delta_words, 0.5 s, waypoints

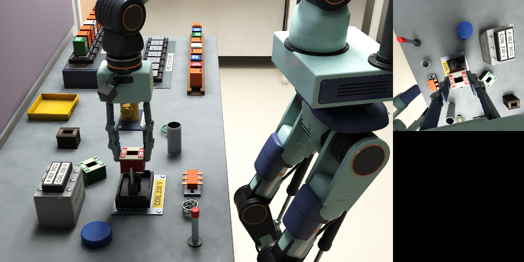R -128 545 841, 1 100 0, -100 1 1, 47. Base. Camera 1451, 0 51 86, 100 0 0

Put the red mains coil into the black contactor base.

R right 1 down 7 away 1 tipaway 0 close 8 B500500500
